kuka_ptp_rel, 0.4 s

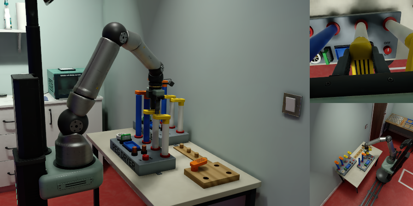R joints 1 23 29 102 -13 59 -148, 495 182 261, -1 0 -100, 0 -100 0, 37. Torso joints 518. Base. Camera -239 -1198 662, 46 86 -22, 89 -47 2

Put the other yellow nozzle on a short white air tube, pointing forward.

PTP_REL {A1 0.15, A2 -0.61, A3 0.17, A4 -0.37, A5 0.26, A6 0.88, A7 -0.21}
GRIP(47.8)
